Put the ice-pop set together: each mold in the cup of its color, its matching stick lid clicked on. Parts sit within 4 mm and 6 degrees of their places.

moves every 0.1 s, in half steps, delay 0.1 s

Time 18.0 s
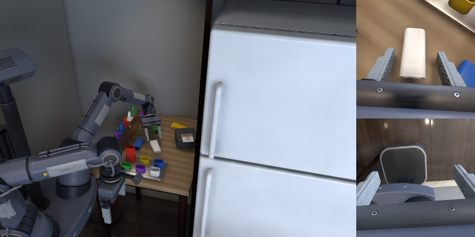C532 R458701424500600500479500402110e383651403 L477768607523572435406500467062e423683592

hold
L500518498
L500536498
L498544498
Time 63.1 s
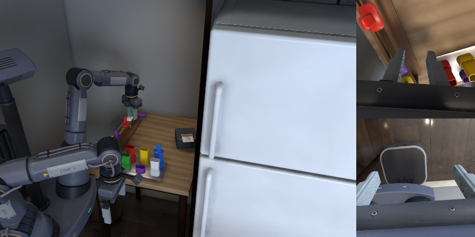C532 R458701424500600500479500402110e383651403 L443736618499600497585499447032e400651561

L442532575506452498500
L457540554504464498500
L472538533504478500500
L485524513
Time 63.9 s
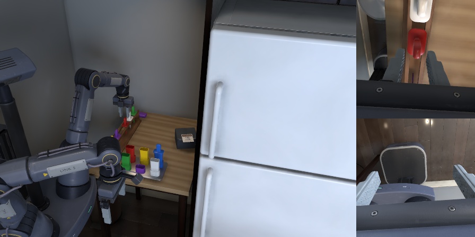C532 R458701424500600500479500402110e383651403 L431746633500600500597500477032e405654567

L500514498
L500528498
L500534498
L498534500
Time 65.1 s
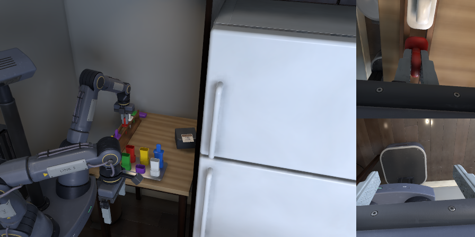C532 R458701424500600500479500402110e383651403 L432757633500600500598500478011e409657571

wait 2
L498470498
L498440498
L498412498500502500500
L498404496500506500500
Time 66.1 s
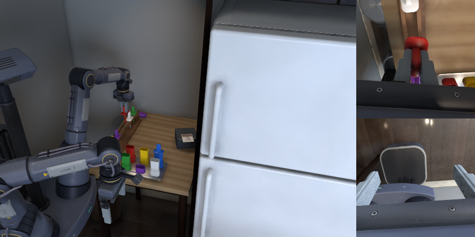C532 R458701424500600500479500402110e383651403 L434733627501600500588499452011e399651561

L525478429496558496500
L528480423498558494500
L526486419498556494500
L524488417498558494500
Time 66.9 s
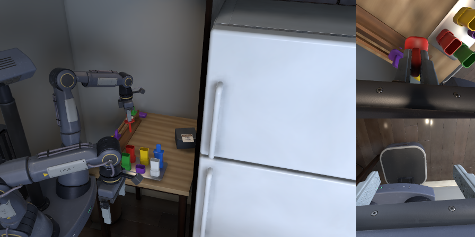C532 R458701424500600500479500402110e383651403 L445728595505600497527496404011e383647551

L510504410504554502500
L508508414506552504500
L503512430506544506500
L500516448504532504500
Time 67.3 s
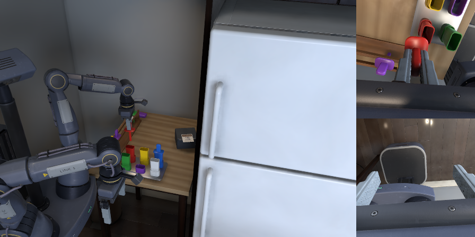C532 R458701424500600500479500402110e383651403 L447729577502600500488500401011e377648549

L497512474502516502500
hold
hold
L498498500
L498502500
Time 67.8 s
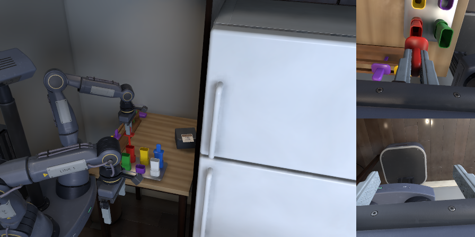C532 R458701424500600500479500402110e383651403 L447731572500600501478501403011e376648549

L500524500
L500548500498500500500
L498564500
L498564500
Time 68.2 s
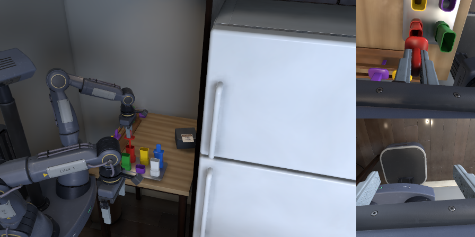C532 R458701424500600500479500402110e383651403 L447740572500600500477500403011e380648551

L498556500
L498542500
L498528500
L498520500
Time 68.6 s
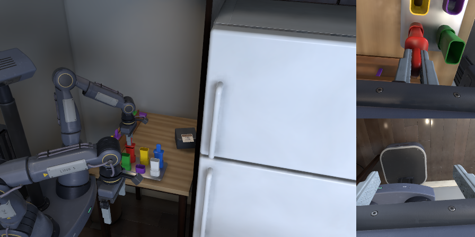C532 R458701424500600500479500402110e383651403 L447750572500600500478500403011e385648553

L498514500
L496512500
L498514500
L498518500
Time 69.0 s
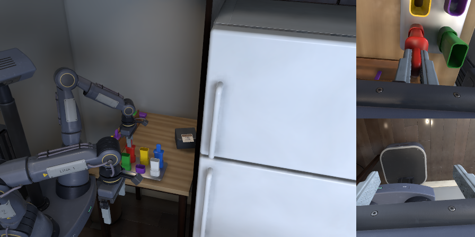C532 R458700423500600500479500402110e383651403 L447752572500600500478500403011e386648554

L498520500
hold
hold
L498508500500500500521
L498502500
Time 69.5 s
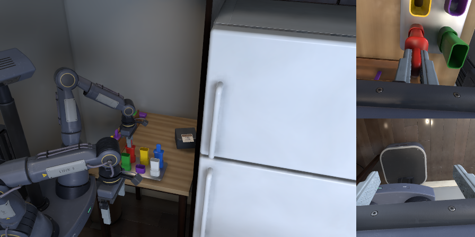C532 R458701423500600500479500402110e383651403 L447752572500600500478500403011e386648554

L498500498
hold
hold
L498498500
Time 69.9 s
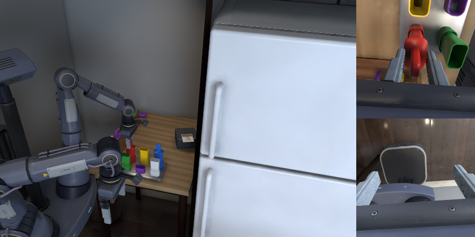C532 R458701424500600500479500402110e383651403 L447752572500600500477500403032e386648554

hold
hold
L498468500
L498436504500498500540
L501416520500496500500
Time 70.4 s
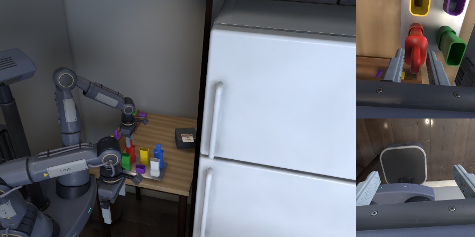C532 R458701424500600500479500402110e383651403 L447748572500600500478500403032e385648553

L508412542502492500500
L517426571502488500500
L522450595500484500500
L523472607498482498500
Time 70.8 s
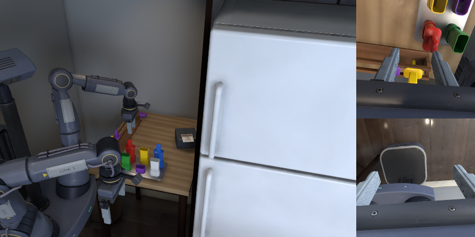C532 R458700423500600500479500402110e383651403 L450732583500600501484501401055e381648551

L523482613498480496500
L519490611494482494500
L515496613492482492500
L511502613490484490500
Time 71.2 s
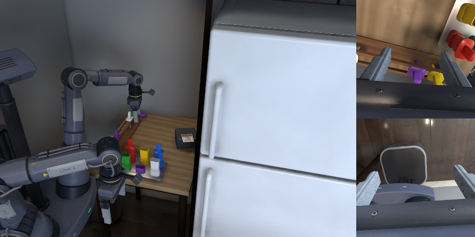C532 R458701424500600500479500402110e383651403 L455728606503600497498498400072e394649557

L507506610489484487500
L503510608487484483500
L501514610485484477500e547550572
L495520612485486471500
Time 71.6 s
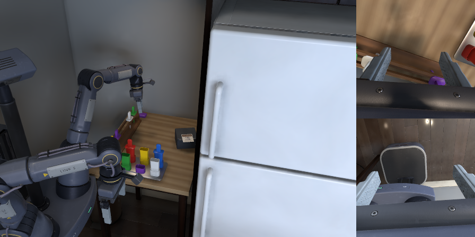C532 R458701424500600500479500402110e383651403 L457730633516598488510486402072e411659572

L491524610488488467500
L489526606492490464500
L487530606494490460500
L481534603500490454500
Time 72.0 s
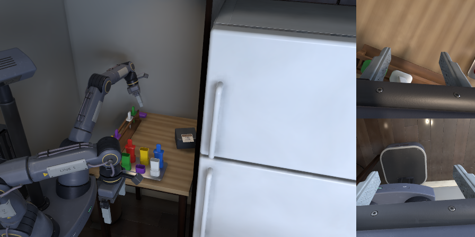C532 R458701424500600500479500402110e383651403 L455736655541589482512475404072e412674590

L477538603504490450500
L473540597512490449500
L470546591518490449500
L468552587526490449500
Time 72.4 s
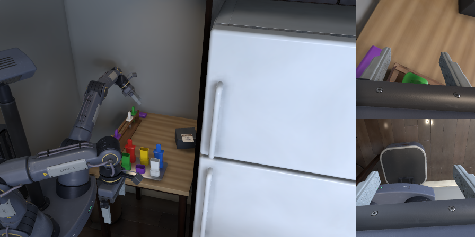C532 R458700424500600500479500402110e383651403 L449746677571570492510478403072e401691605

L468560579530492451500
L469568563530492459500
L474576549528492467500
L487566527519494479500
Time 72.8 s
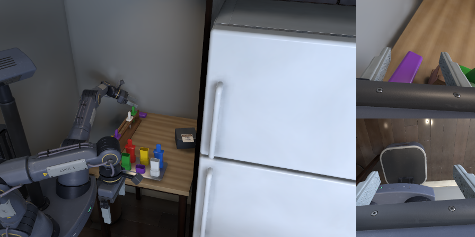C532 R458700424500600500479500402110e383651403 L442760691589546508511496401072e390708612

L493554512510496490500
L498528504504498496500
hold
hold
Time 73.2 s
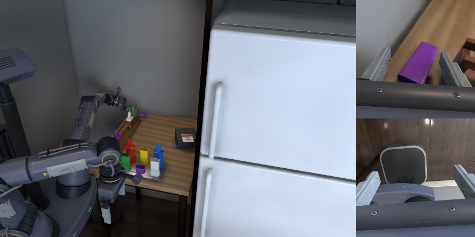C532 R458700424500600500479500402110e383651403 L441767693591541512513500401072e388714613

L500498496
hold
hold
hold
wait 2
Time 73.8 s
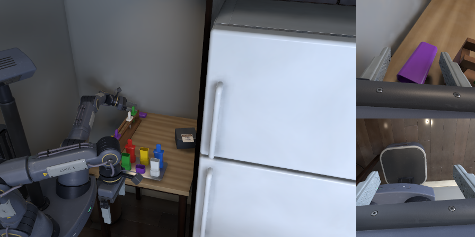C532 R458700424500600500479500402110e383651403 L442767693591541511513500401072e388714613

L500498498
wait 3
L500516498
L500536498
L500546498
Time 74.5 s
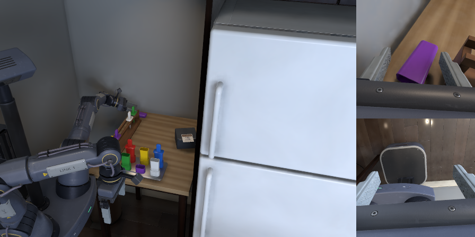C532 R458700424500600500479500402110e383651403 L442770693591541511513500401072e388715613

L498540498500500500468
L498524498
L498510498
hold
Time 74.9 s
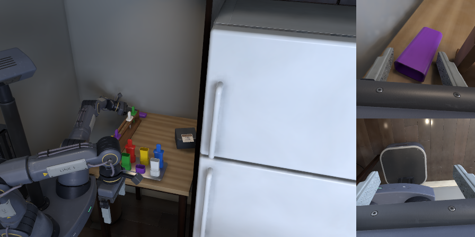C532 R458700424500600500479500402110e383651403 L442777693591541511512500401051e388722614

hold
hold
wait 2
L498468498
L500436494500502502500
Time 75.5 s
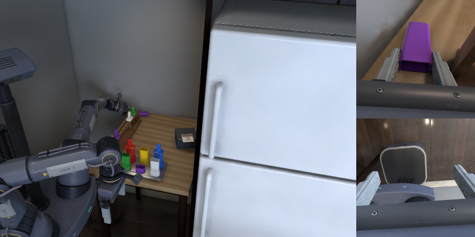C532 R458700424500600500479500402110e383651403 L442776692591541511513499401045e388720614

L509408484498506506500
L515400471494512510500
L526398453491518514500
L531410437489524520500
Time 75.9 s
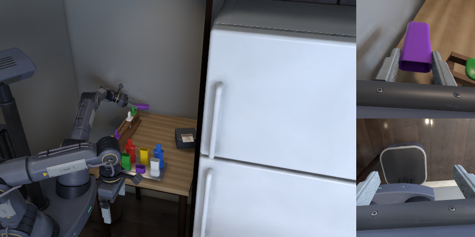C532 R458700424500600500479500402110e383651403 L444758688589546505507497400045e390708612

L536422426489528524500
L536428416489532527500
L534438406491534532500
L531446401492534534500
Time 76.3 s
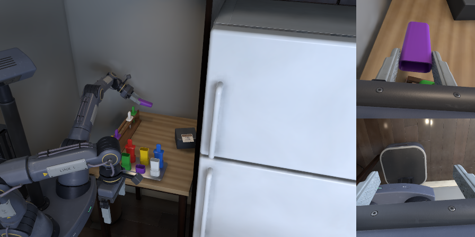C532 R458700424500600500479500402110e383651403 L452742673578561484488489401045e397694606

L527450395496538536500
L523456393498538536500
L519462393502540536500
L515466391506540536500
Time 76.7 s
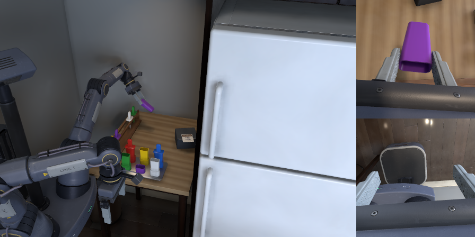C532 R458700424500600500479500402110e383651403 L459732648549579463464480409045e409678595

L509470390512542537500
L507472388516542535500
L503474392521542531500
L501478394523542529500
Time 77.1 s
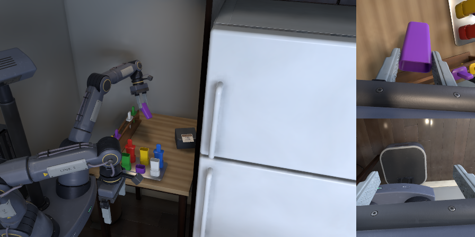C532 R458701424500600500479500402110e383651403 L461726625516592464444478420045e413664579

L497482400525542525500
L497486402527542523500
L494488406529540519500
L496492406531542515500
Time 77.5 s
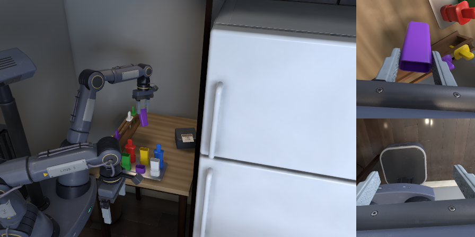C532 R458701424500600500479500402110e383651403 L461724605491598482425481436045e407654565

L496496410532542509500
L496500410530544507500
L496504410530544503500
L500510406528546499500
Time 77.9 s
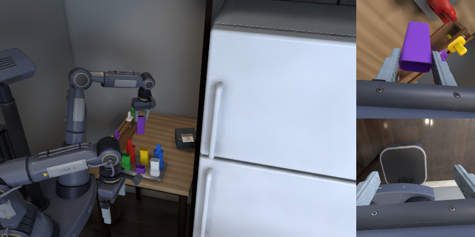C532 R458701424500600500479500402110e383651403 L460724586483598509409488459045e397650558

L501518404526550495500
L503526402524552493500
L503536404520552491500
L504550406516552491500
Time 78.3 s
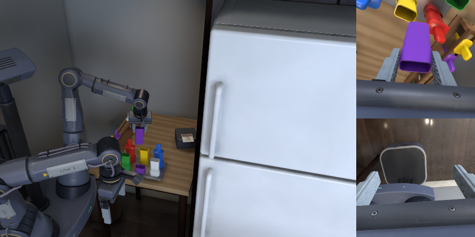C532 R458701424500600500479500402110e383651403 L461730565496595532400497495045e390649557

L504564420510544490500
L503574434506536492500
L500568460502522494500
L499554482500510496500
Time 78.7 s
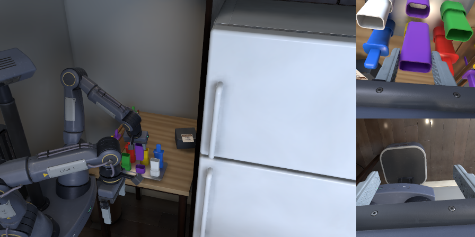C532 R458701423500600500479500402110e383651403 L462744552510592537402502521045e395649558

L498530494500504498500
hold
hold
L498498500
L498500500
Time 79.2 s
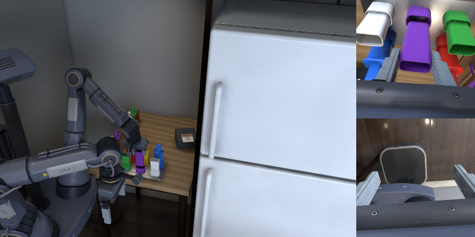C532 R458701424500600500479500402110e383651403 L462748551511592537403503522045e398650558

L498512500
L498524500
L498532502
L498534502
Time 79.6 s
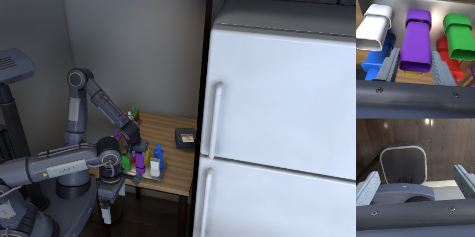C532 R458701424500600500479500402110e383651403 L462752551511592537403503522045e401650559

L498530500
L498524500498500500500
L498518500
L498514500
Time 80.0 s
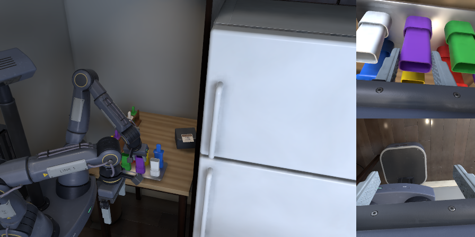C532 R458701424500600500479500402110e383651403 L462758551511593536403503522045e405651559

L498508500
hold
hold
L498498500500500500511
hold
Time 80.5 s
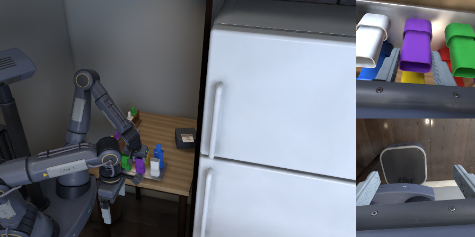C532 R458701424500600500479500402110e383651403 L462759551511593536403503522045e407652559

hold
hold
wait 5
L496498502
hold
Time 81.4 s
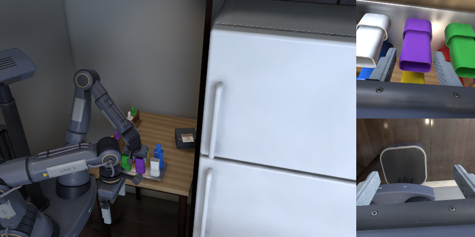C532 R458701424500600500479500402110e383651403 L462759551511593536403503522056e406651559

hold
L498500500
hold
L498494500
L498468500
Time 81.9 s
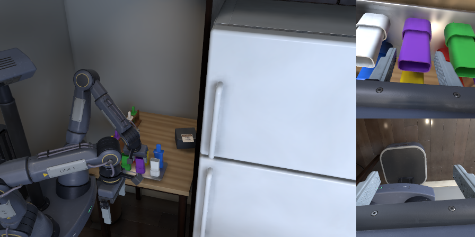C532 R458701424500600500479500402110e383651403 L462759551511593536403503522056e406651559

L496438502498500500478
L481418511490500504500
L465414524482500505500
L444430543476500507500
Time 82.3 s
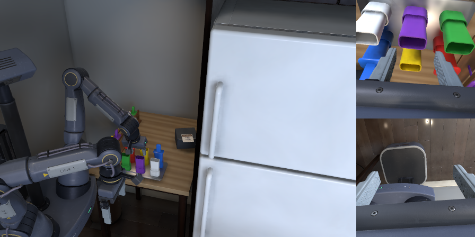C532 R458701424500600500479500402110e383651403 L459744554509595530403503522054e389649557

L425448557474502507500
L415468566478502507500
L413480570480502507500
L413496572482502507500
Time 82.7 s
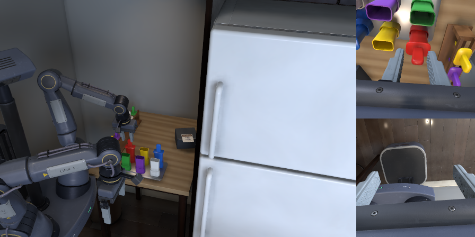C532 R458701424500600500479500402110e383651403 L442736567505599513403502522034e366650550

L415506572484500507500
L413520572488500507500
L423532564490502506500
L442542547494502506500
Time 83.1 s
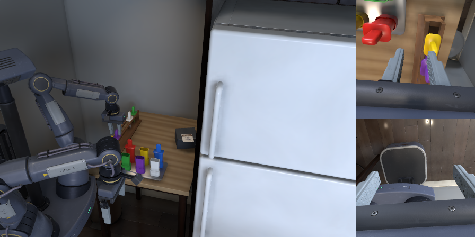C532 R458701424500600500479500402110e383651403 L427738579502600503403501522034e360651547

L465546530496500504500
L485530513
L494510504
hold
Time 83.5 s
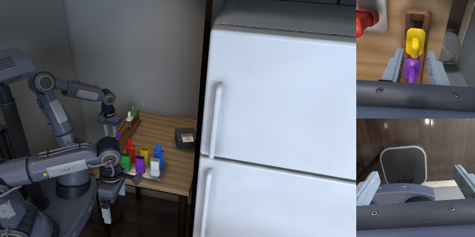C532 R458701424500600500479500402110e383651403 L420746585500600500403500522034e362651547

hold
L500516500
L502530500
L502536500
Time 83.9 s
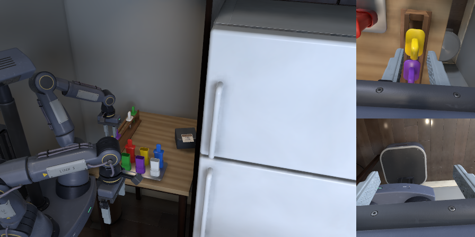C532 R458700424500600500479500402110e383651403 L420748585500600500403500522034e363651547

L500536500
L498536500
L498530500500500500473
L498520498
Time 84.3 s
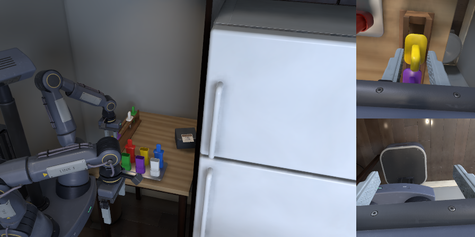C532 R458701424500600500479500402110e383651403 L421756585500600500403500523034e370649550

L498508498
hold
hold
hold
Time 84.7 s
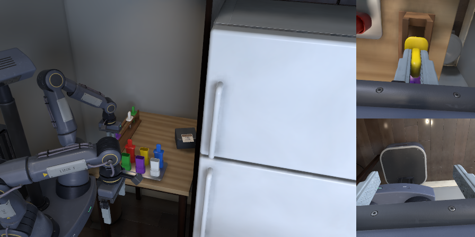C532 R458701424500600500479500402110e383651403 L421758585500600500403500523011e371649551

hold
L500498500500500500496
hold
L498500500
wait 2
L498470500
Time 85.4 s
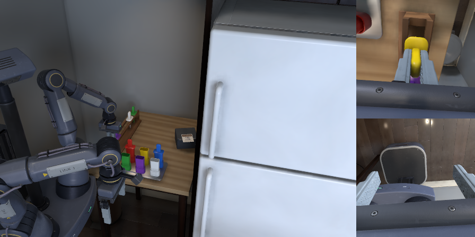C532 R458701424500600500479500402110e383651403 L421758585500600500403500523011e371649551

L500438500
L498412500e445510473
L502404500502496500500e455510474
L520416501504478502500
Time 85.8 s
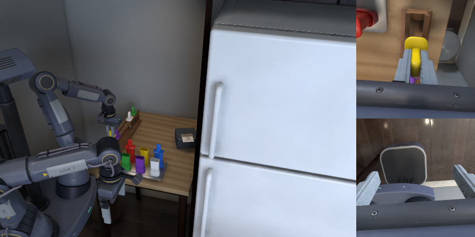C532 R458701424500600500479500402110e383651403 L421742585500600501402500522011e361651546

L540430504508458504500
L552454502508446504500
L556472499508444500500
L558482493508442498500
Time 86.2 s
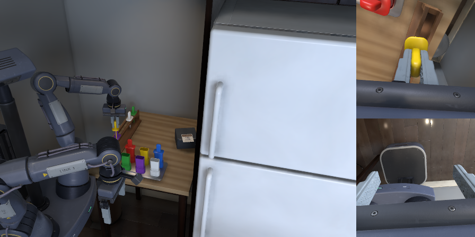C532 R458701424500600500479500402110e383651403 L431731585497600506401497487011e367649546

L561486489508442498500
L561492483506442496500
L561494479504442494500
L559494473500442494500
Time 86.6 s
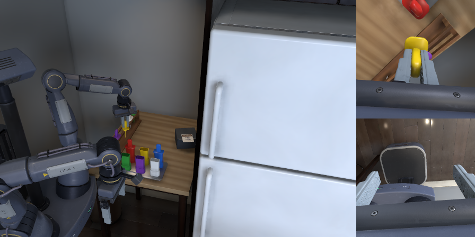C532 R458701424500600500479500402110e383651403 L442729583495600509412500452011e374648549

L560496469498442494500
L558500465498442492500
L556502463496442492500
L554504460494442494500
